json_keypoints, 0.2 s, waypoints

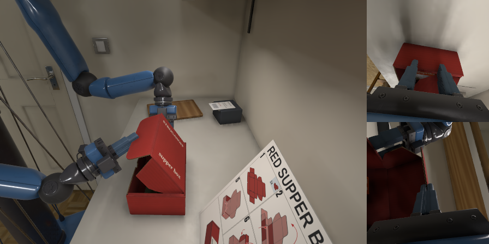R 472 -57 186, 73 62 28, -34 -2 94, 2. L 525 85 88, 4 -43 -90, 100 7 1, 43. Base. Camera 657 -509 518, -9 86 -51, 100 10 -1
{"right": {"points": [383.8, -131.4, 151.9, 475.4, -56.6, 175.3, 467.9, -57.1, 195.8]}, "left": {"points": [520.4, 137.1, 195.5, 556.3, 87.1, 87.8, 493.0, 82.8, 87.4]}, "base": [0.0, 0.0, 0.000]}

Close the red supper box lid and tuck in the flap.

{"right": {"points": [397.0, -130.0, 134.6, 483.3, -54.8, 171.8, 474.0, -55.4, 189.5]}, "left": {"points": [519.5, 135.0, 187.3, 555.4, 86.7, 78.8, 492.1, 82.0, 78.5]}}
